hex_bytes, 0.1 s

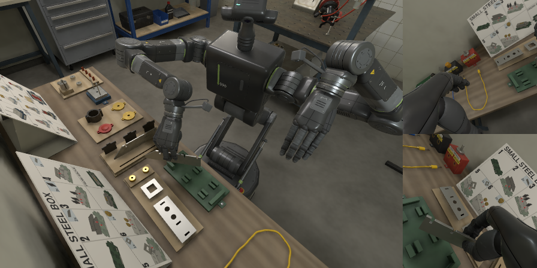R -68 624 455, 1 100 -4, -29 -4 -96, 0, tips 15 39 124, 25 52 126, 6 54 125, -10 42 56, -22 41 51. L 262 440 384, 0 100 0, 60 0 80, 96, tips 15 12 123, 21 -106 124, 4 -106 125, -13 -107 122, -28 -104 102. Base. Camera 1598, 3 75 67, 100 -4 0

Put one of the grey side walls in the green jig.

8D481B80D7F27EC966FFF800800800800800800800800800800800800800800800800800800800800800000800800800800800800800800800800800800800800800800800800
